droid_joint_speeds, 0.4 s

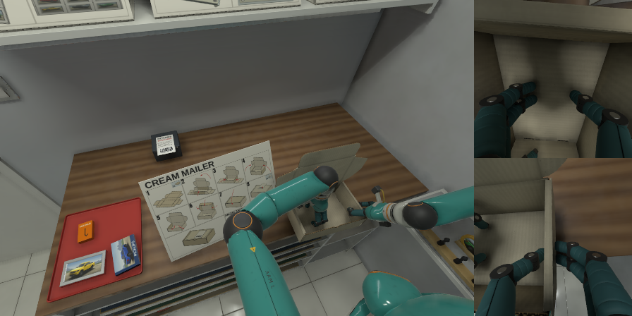R joints 71 77 -80 142 -146 71 7, 406 -218 879, 56 5 -83, -1 -100 -7, 9, tips 0 -17 143, 12 9 144, -12 9 145. L joints 88 24 -73 84 -99 81 76, 444 -65 861, -2 -11 -99, 100 -2 -1, 51, tips 0 35 145, 12 -34 146, -12 -33 147. Torso joints 469. Base. Camera 175 320 1605, 62 -20 -76, -29 -96 1

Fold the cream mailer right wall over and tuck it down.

[0.00, -0.01, 0.00, -0.01, 0.00, 0.00, 0.00, 1.00, 0.000, -0.009, 0.008, 0.000, -0.004, 0.001, 0.000, -0.003, 0.001, 0.00, 0.00, 0.00, 0.00, 0.00, 0.00, 0.00, 0.58, 0.000, 0.000, 0.000, 0.000, 0.002, 0.000, 0.000, 0.000, 0.000, 0.000, 0.000, 0.000, 0.000]
